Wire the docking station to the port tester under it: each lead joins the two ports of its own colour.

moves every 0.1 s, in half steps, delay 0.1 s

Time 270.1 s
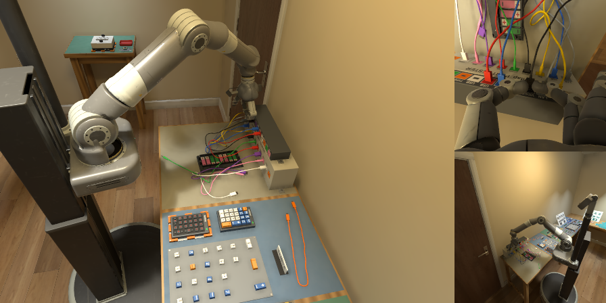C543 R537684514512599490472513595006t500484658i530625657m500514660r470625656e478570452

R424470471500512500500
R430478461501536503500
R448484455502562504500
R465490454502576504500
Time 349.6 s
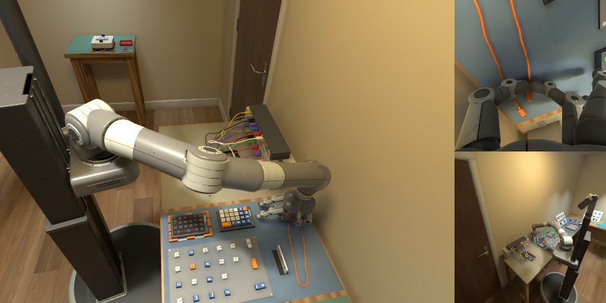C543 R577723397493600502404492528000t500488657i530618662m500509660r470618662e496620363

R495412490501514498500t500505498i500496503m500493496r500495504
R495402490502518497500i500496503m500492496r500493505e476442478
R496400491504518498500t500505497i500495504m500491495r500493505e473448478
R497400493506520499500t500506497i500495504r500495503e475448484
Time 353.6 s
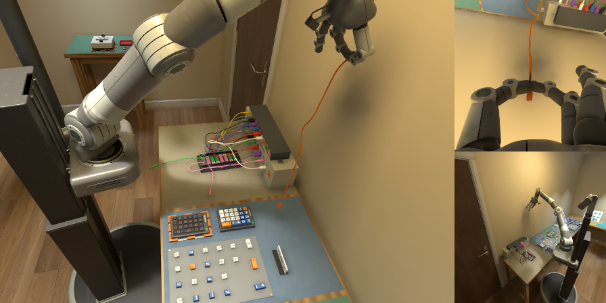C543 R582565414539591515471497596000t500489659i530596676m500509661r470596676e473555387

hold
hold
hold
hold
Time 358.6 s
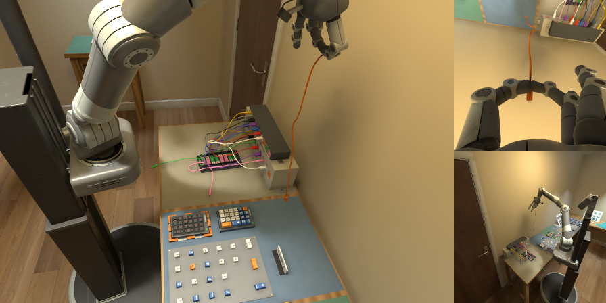C543 R564562413537592514471497596000t500489659i530595676m500509661r470595676e457547378

R417488500498500506500e431474485
R411488503498500506500e425474488
R405486504498500506500e424476492
R405486508500500507500e434486484
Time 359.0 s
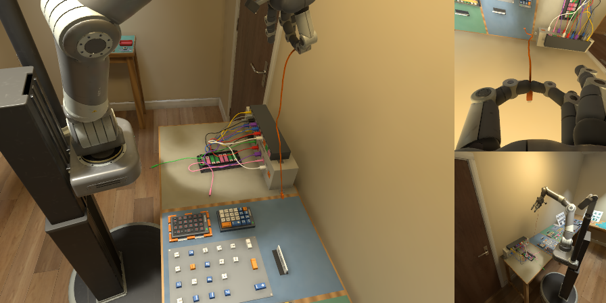C543 R545560413534593513471497596000t500489659i530595676m500509661r470595676e442541373

R404488513499498509500e447496476
R406490518e457504471
R406488526500500507500e474514462
R408488534499500509500e498520458
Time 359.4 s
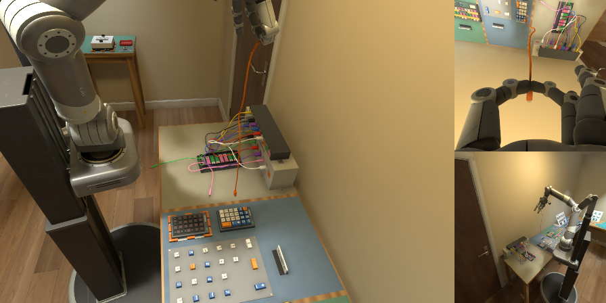C543 R524557416531594512471497596000t500489659i530595676m500509661r470595676e428540367

R415490541497498508500e515522465
R421492550498498506500e518518478
R426492557e507504497
R431492565501498506500e499490513
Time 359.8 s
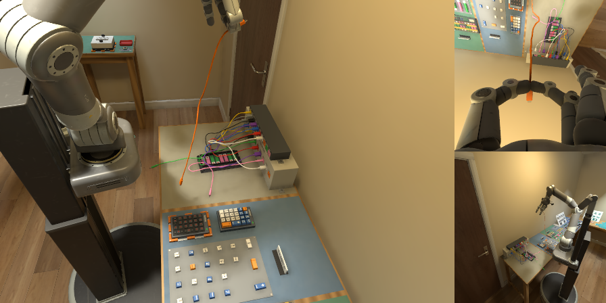C543 R505555425528595511470497595000t500489659i530595676m500509661r470595676e428545359

R436494571500498507500e501486522
R445498579
R450498587501498503500
R454498592
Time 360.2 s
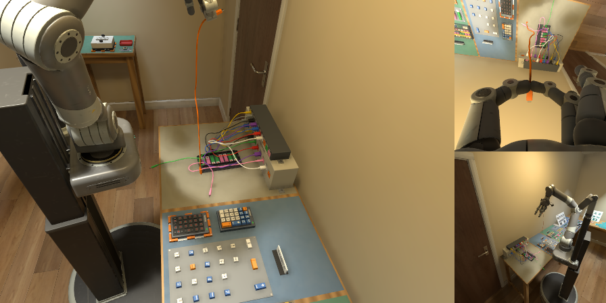C543 R491554442525596511470497595000t500489659i530595676m500509661r470595676e428542363

R457500594499498502500
R465504596501498503500
R469506601502496501500
R472510601
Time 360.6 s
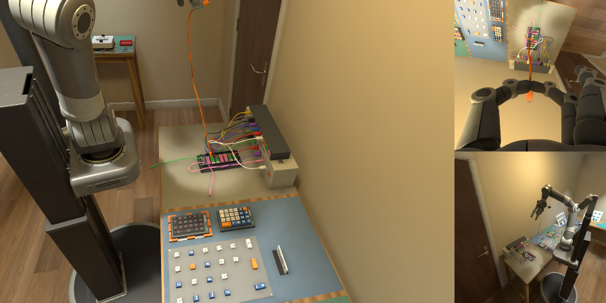C543 R482555463524597511468497595000t500489659i530595676m500509661r470595676e431537375

R475514600
R477516599e487480570
R480518596502498501500e478482572
R482520588e476486568
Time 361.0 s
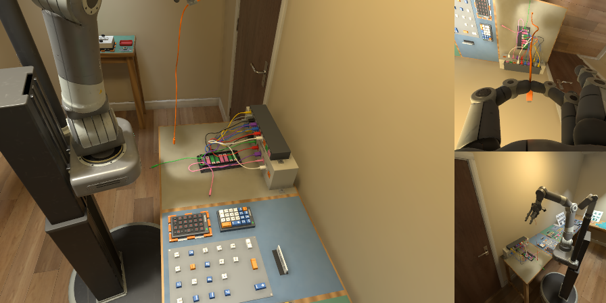C543 R476558485524597510468498595000t500489659i530595676m500509661r470595676e429532391

R485520580503498499500e471490565
R487518572
R488518568503498499500
R490518560
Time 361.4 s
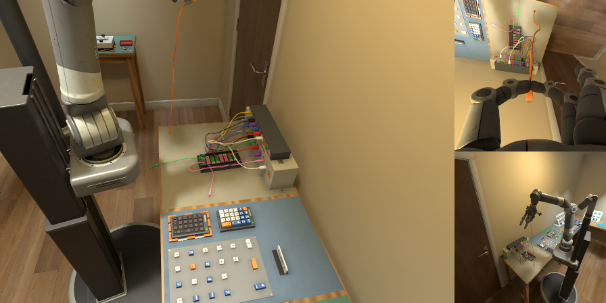C543 R472563503523597511467498594000t500489659i530595676m500509661r470595676e422530407

R491518551
R494516543
R495518537
R499530528
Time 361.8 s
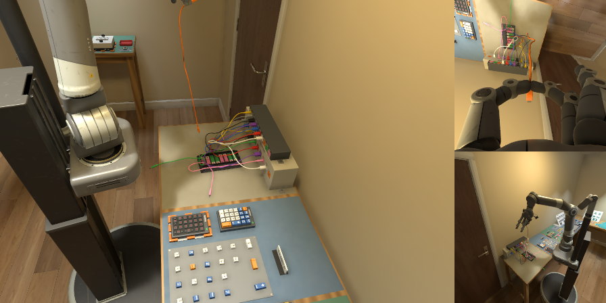C543 R469567514523597511466497594000t500489659i530595676m500509661r470595676e413530420

R503546518
R506562506
R511572498501500503500
R521578482
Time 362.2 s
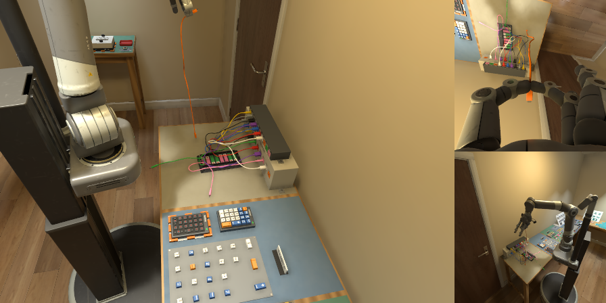C543 R470579517523597511466497594000t500489659i530595676m500509661r470595676e411530423

R528576470501498503500
R520548475
hold
R497500501
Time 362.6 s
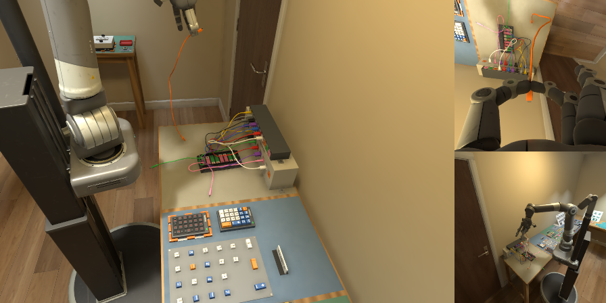C543 R475592513521597511466497594000t500489659i530595676m500509661r470595676e415529417

hold
hold
hold
hold
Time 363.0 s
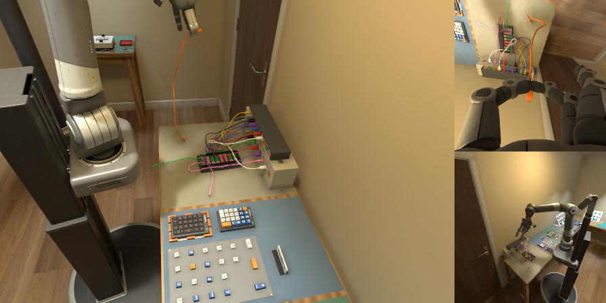C543 R474592513521597511466497594000t500489659i530595676m500509661r470595676e416529417

hold
hold
hold
hold
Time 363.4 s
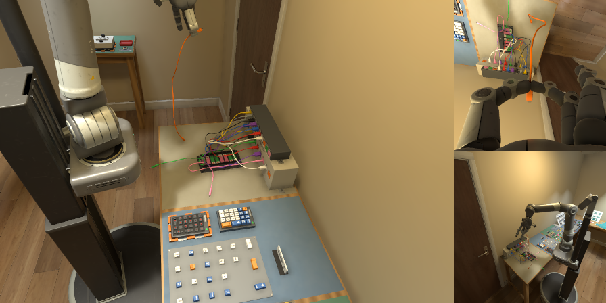C543 R474592513521597511466497594000t500489659i530595676m500509661r470595676e416529417

R524518473499502502500
R549538446498502503500
R559548433498500506500
R553552434498500506500
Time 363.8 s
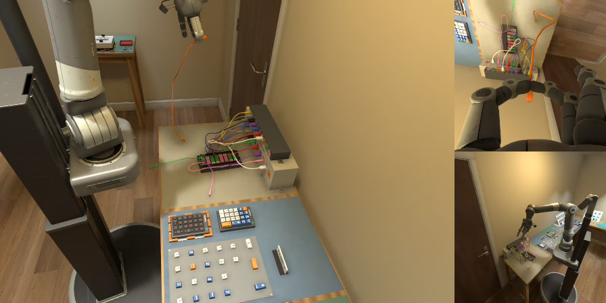C543 R483599503519598510466497594000t500489659i530595676m500509661r470595676e421530410

R547556440
R547558440498500503500
R548558438500500504500
R547558440500500504500e516504482
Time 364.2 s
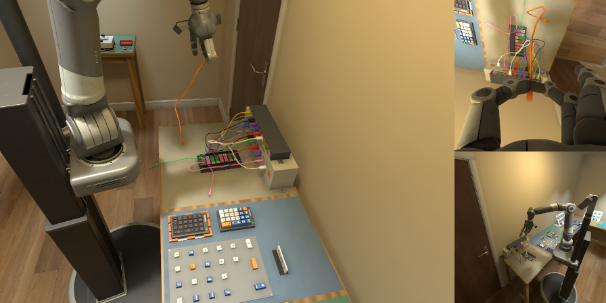C543 R492610492516598509466497594000t500489659i530595676m500509661r470595676e427530404

R547560440498500503500e509502496
R546560442498500503500e511502502
R545562443498500503500
R544564442498500503500
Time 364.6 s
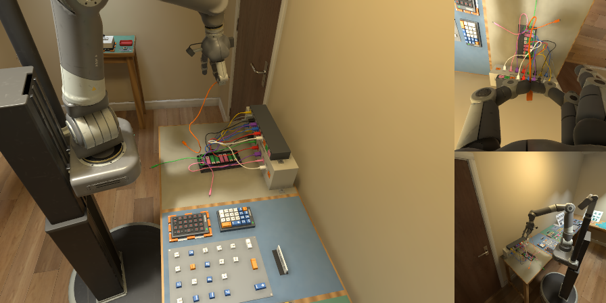C543 R503624479512599508466497594000t500489659i530595676m500509661r470595676e430531402

R542566444498500503500
R541568446498500503500
R540568447500500504500
R539568446
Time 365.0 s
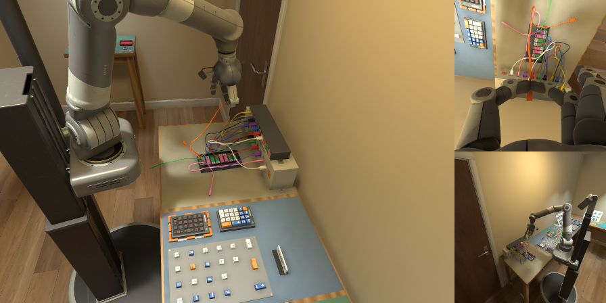C543 R512639466508599507466497594000t500489659i530595676m500509661r470595676e441535397

R539570446499500502500
R538570448498502503500
R535576451500504504500
R533582455500506504500e558540473
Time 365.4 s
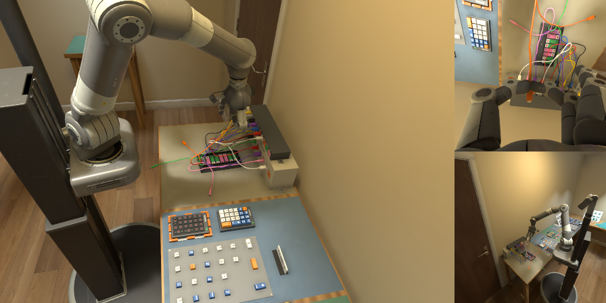C543 R521655455505600506467496594000t500489659i530595676m500509661r470595676e453541390

R528588459500510507500e561544475
R526590462500512507500e561546479
R528590468501510506500
R529588473501508503500
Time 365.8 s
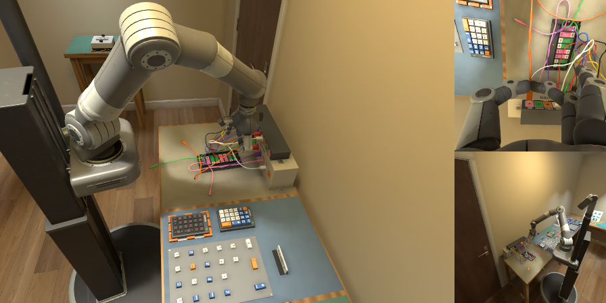C543 R528678445499600506476494597000t500489659i530595676m500509661r470595676e470554384

R529584480500506500500
R531578489
R530574493
R532570494500500500500
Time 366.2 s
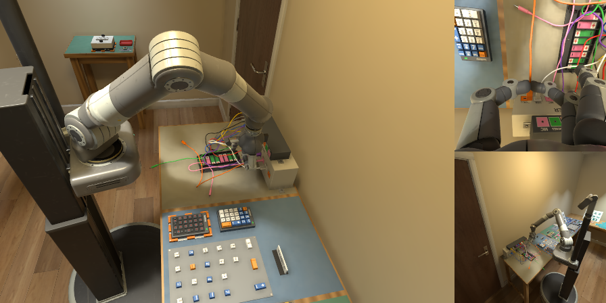C543 R534694442498600506478494597000t500489659i530595676m500509661r470595676e479562384

R532564499e540552500
R529556502
R523540501
R517524503
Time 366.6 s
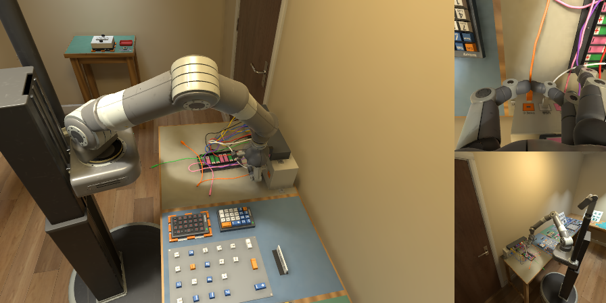C543 R541708442497600506478493597000t500489659i530595676m500509661r470595676e488574384

R509512501
R503504499
hold
R502500501
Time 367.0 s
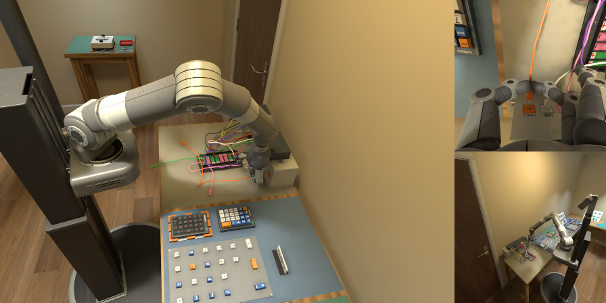C543 R542710442498600507478493597000t500489659i530595676m500509661r470596676e491577385

hold
hold
hold
Rt500522484i500516491r500515491
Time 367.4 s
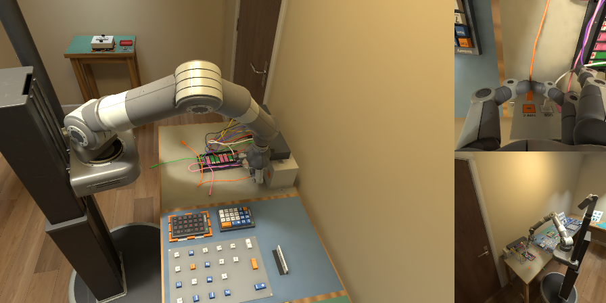C543 R542710442498600507478493597000t500489659i530595676m500509661r470596676e490577385

Ri500519489r500519489
Ri500519488r500519488
Ri500517487r500517487
Ri500513490r500513489
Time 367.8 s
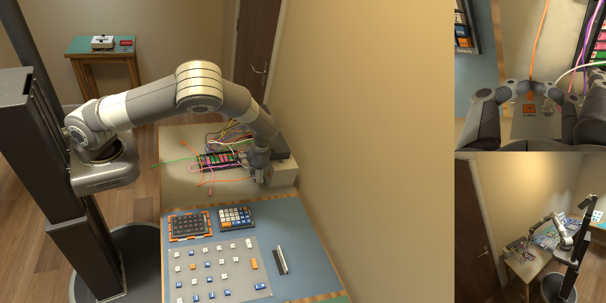C543 R543710442498600506478493597000t500489659i530614665m500509662r470615665e491577385

Ri500509493
Ri500505496
hold
hold
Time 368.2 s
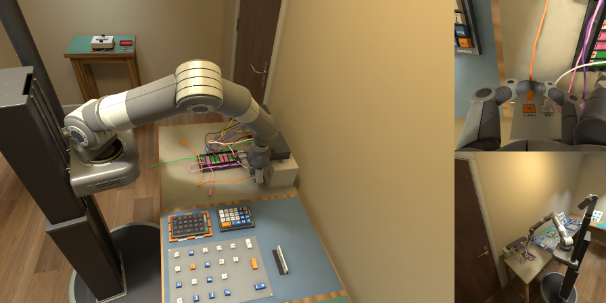C543 R543710442498600506478493597000t500489659i530626655m500509662r470625656e491577385

hold
hold
hold
hold
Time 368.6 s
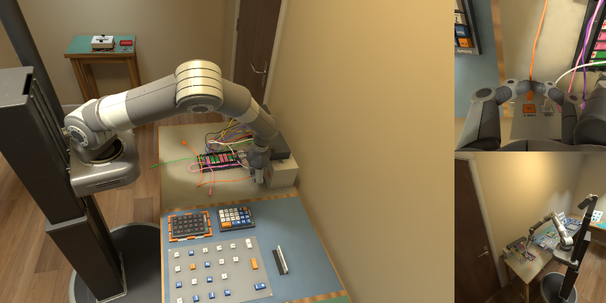C543 R543710442498600506478493597000t500489659i530627655m500509662r470626656e491577385

hold
hold
hold
hold
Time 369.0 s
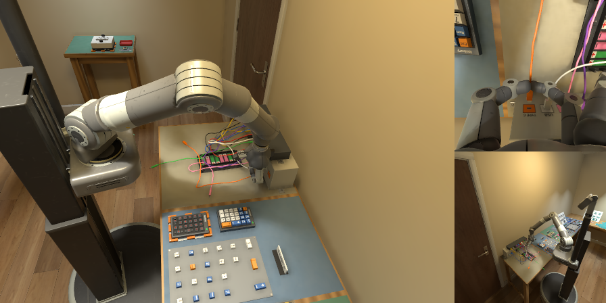C543 R543710442498600506478493597000t500489659i530627655m500509662r470626656e491577385

hold
R510504504505498496500
R520508506507498493500
R526510504507498493500
R526510504507496493500
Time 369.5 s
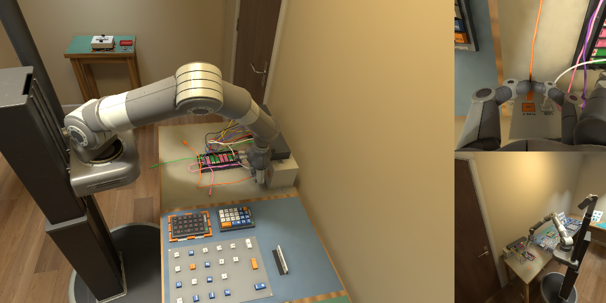C543 R545711443501600509477491597000t500489659i530627655m500509662r470626656e491578384

R520508506
R512506503
R509506501501500498500
R509506501
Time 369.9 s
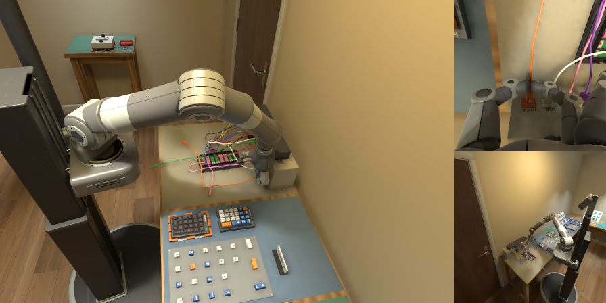C543 R549713444503599512475489596000t500489659i530627655m500509662r470626656e492581383

R507504500
R506504502
hold
hold
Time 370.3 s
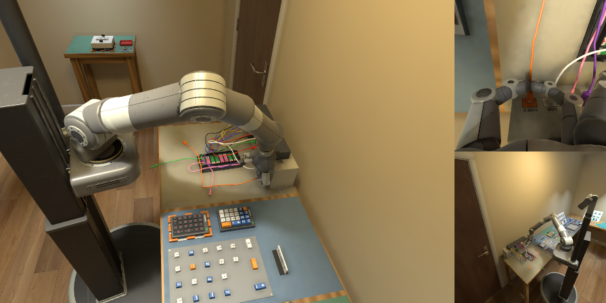C543 R551714444504599513475489596000t500490659i530627655m500509662r470626656e493582384

hold
R503500502
R505498503
hold
